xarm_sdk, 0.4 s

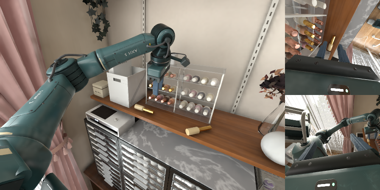R 333 -83 400, -37 91 -18, 93 38 -1, 110. L 548 267 148, 21 12 -97, -97 -9 -22, 35. Camera 106 51 371, 74 49 -46, 55 -83 0
right.set_servo_cartesian([333.1, -82.9, 399.6, -176.0, -79.8, 108.3])
right.set_gripper_position(850)
left.set_servo_cartesian([547.9, 266.9, 148.2, -167.1, 5.7, -83.2])
left.set_gripper_position(271)

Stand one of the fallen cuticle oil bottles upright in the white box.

right.set_servo_cartesian([333.2, -83.1, 399.7, -176.0, -79.8, 108.3])
left.set_servo_cartesian([558.2, 295.0, 88.8, -171.0, 21.9, -84.8])
